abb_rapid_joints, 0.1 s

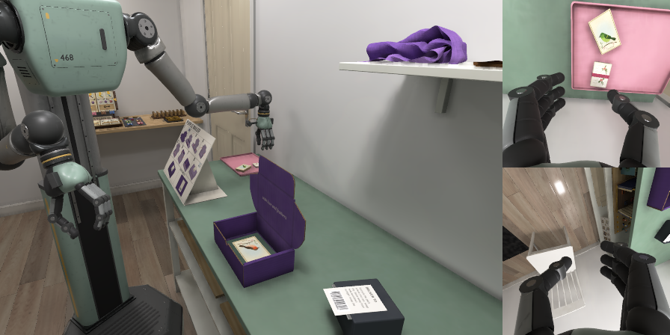R joints -17 -2 2 132 -6 -90 -43, 439 -233 224, 42 0 -91, 63 71 30, 44, tips 0 -32 145, 23 30 147, 0 30 147, -23 30 147. L joints 12 29 68 64 -7 -97 -93, 273 759 138, -1 -3 -100, -87 49 -1, 66, tips 0 43 145, 23 -41 147, 0 -41 146, -23 -41 147. Torso joints 936. Base. Camera 1084 -509 591, -53 77 -36, 82 57 -1
T_ROB_R: MoveAbsJ [-16.6,-2.2,2.2,132.0,-5.7,-90.1,-42.9], vmax, fine, tool0;
T_ROB_R: g_MoveTo 44.3;
T_ROB_R: Set_thumb [0.0,-32.0,144.9];
T_ROB_R: Set_index [23.0,30.0,146.8];
T_ROB_R: Set_middle [0.0,30.1,146.6];
T_ROB_R: Set_ring [-23.0,29.6,146.7];
T_ROB_L: MoveAbsJ [12.3,28.7,67.6,64.4,-6.9,-96.8,-93.1], vmax, fine, tool0;
T_ROB_L: g_MoveTo 66.3;
T_ROB_L: Set_thumb [0.0,42.7,145.0];
T_ROB_L: Set_index [23.0,-40.9,146.6];
T_ROB_L: Set_middle [0.0,-41.3,146.4];
T_ROB_L: Set_ring [-23.0,-41.3,146.8];
Set_torso [936.2];
Set_base [0.0,0.0,0.0];

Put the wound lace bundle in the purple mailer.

T_ROB_R: MoveAbsJ [-16.6,-2.3,2.3,131.9,-5.7,-90.1,-43.0], vmax, fine, tool0;
T_ROB_R: g_MoveTo 44.0;
T_ROB_R: Set_thumb [0.0,-32.4,144.8];
T_ROB_R: Set_index [23.0,29.5,146.8];
T_ROB_R: Set_middle [0.0,30.3,146.8];
T_ROB_R: Set_ring [-23.0,29.7,146.6];
T_ROB_L: MoveAbsJ [10.2,30.6,70.4,57.9,-7.8,-89.6,-94.8], vmax, fine, tool0;
T_ROB_L: g_MoveTo 67.0;
T_ROB_L: Set_thumb [0.0,43.2,145.1];
T_ROB_L: Set_middle [0.0,-40.8,146.4];
T_ROB_L: Set_ring [-23.0,-41.2,146.8];
